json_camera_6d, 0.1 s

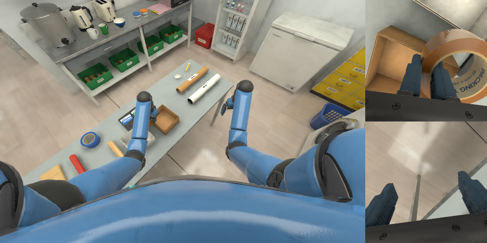R 307 -58 834, 0 49 87, -100 7 -4, 94. L -200 -12 872, 0 49 87, -90 -38 21, 19. Base. Camera 893, 0 -49 -87
{"right": {"position": [0.307, -0.058, 0.834], "rotation": [0.085, 0.868, -0.490, -0.996, 0.073, -0.043], "gripper": 0.094}, "left": {"position": [-0.200, -0.012, 0.872], "rotation": [-0.431, 0.785, -0.445, -0.902, -0.376, 0.210], "gripper": 0.019}, "base": [0.000, 0.000, 0.000]}

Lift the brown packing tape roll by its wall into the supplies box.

{"right": {"position": [0.305, -0.058, 0.832], "rotation": [0.085, 0.868, -0.489, -0.996, 0.075, -0.040], "gripper": 0.094}, "left": {"position": [-0.202, -0.011, 0.871], "rotation": [-0.430, 0.787, -0.442, -0.903, -0.376, 0.209], "gripper": 0.000}, "base": [0.008, -0.007, -0.055]}
